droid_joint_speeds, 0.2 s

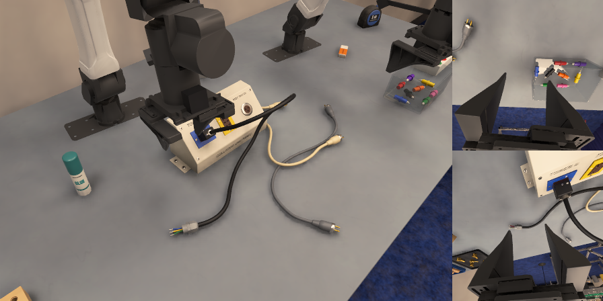R joints 7 1 100 67 90 7, 343 -263 130, 20 2 -98, 0 100 2, 61. L joints 0 26 74 81 89 -1, 399 296 113, -2 -2 -100, 2 100 -2, 75. Camera 727 -456 513, -57 43 -70, 59 81 2

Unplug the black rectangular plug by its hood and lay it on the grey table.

[0.60, -1.00, 0.88, -0.47, 0.14, 0.42, 0.25, 0.00, 0.00, 0.00, 0.00, 0.00, 0.00, 0.00]
